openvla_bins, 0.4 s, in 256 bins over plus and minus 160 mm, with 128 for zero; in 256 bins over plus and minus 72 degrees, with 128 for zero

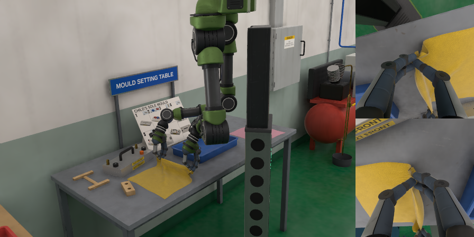R -98 216 1911, 5 95 29, 69 -25 68, 0, tips 0 -5 145, 12 5 147, -12 4 146. L 71 257 1757, 5 95 30, -89 18 -41, 0, tips 0 4 145, 12 -5 148, -12 -6 146. Base. Camera 833, -5 -95 -30

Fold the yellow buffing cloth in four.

105 108 98 128 128 128 1 128 128 128 128 128 128 128 128 128 104 109 98 128 128 128 0 128 128 128 128 128 128 128 128 128 128 128 128
